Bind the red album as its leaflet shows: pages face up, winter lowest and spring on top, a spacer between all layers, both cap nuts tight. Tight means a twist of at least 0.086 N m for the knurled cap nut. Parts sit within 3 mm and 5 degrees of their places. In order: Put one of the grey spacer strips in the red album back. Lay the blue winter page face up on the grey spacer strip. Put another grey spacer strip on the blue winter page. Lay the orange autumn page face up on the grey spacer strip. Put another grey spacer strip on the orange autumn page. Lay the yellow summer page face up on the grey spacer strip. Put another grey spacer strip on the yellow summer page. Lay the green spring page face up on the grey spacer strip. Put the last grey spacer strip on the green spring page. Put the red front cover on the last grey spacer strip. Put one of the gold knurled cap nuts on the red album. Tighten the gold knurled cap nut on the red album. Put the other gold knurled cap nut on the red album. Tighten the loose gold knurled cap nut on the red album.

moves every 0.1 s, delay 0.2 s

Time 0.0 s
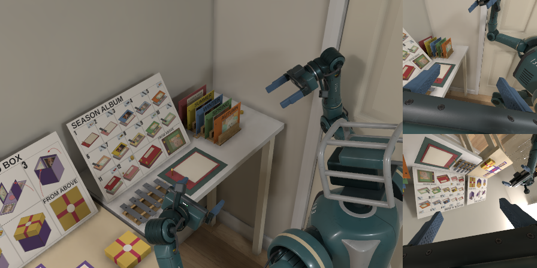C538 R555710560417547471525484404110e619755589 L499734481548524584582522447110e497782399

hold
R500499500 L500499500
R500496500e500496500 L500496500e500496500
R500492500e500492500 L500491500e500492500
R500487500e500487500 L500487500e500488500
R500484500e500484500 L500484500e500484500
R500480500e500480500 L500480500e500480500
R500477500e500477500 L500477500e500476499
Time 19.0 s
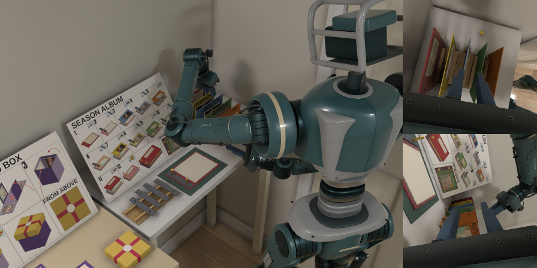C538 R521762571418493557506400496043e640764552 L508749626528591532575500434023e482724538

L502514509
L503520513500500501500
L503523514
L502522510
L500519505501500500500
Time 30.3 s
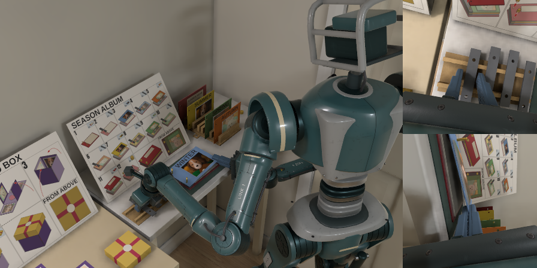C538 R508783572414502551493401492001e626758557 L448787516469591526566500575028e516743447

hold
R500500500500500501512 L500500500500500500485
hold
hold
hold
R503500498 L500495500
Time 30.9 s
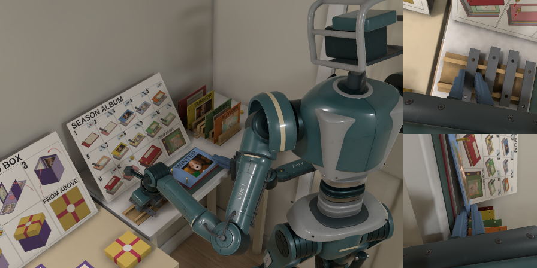C538 R509783572414501551494401492012e626758557 L448787516469591527566500575019e516743447

R508500495 L500487500500500500492
R512500493 L505481506
R514500492 L514479515500500499500
R514500492 L522485525501500498500
R513500492 L527494531502500498500
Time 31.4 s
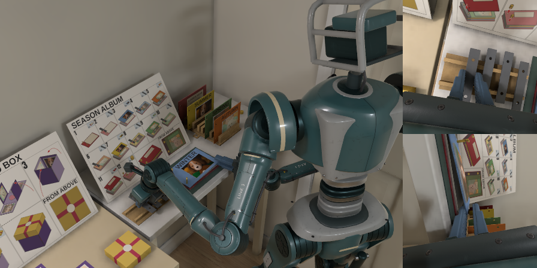C538 R511783570414501551493401492013e629759557 L449783516469591527566500575019e515742447

R509499495 L530499535
R504499497 L532500536502500498500
L530501534
L528501532502501498500
L524500527
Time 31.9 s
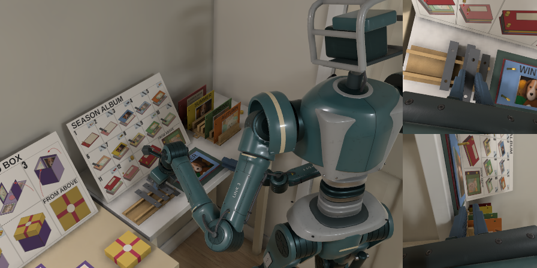C538 R517783567414501551493401492013e634761556 L464778533472591529565496576019e512746453

L518500520501500499500
L510500512
L504500504
L501500501
hold
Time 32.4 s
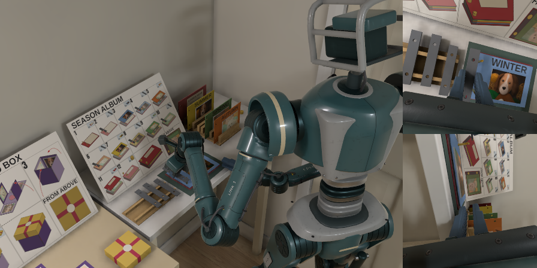C538 R517783567414501551494401492013e634761556 L475779546473591531566494575019e510751461

hold
L504501506
L507502512
L505504511500500501500
L503506506
R500500500 L502507502
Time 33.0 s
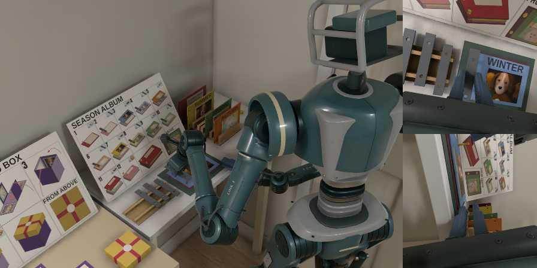C538 R517783567414501551494401492013e634761556 L477779549474591531566493575019e509752463

L501507501
L500509500
L500511500
L500513500
L500514500
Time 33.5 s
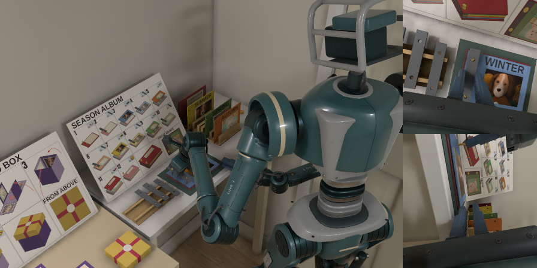C538 R517783567414501551494401492013e634761556 L478783551473591531566494575019e510753464

L500509500
hold
hold
L500502500500500499510
L500502500500500499509
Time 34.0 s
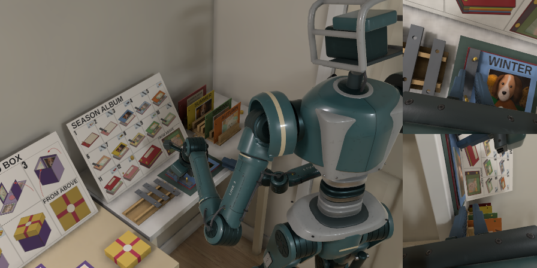C538 R517783567414501551494401492013e634761556 L478787551473591531566494575019e512753463

hold
L499501500
L499500500
L499494500
L499487500
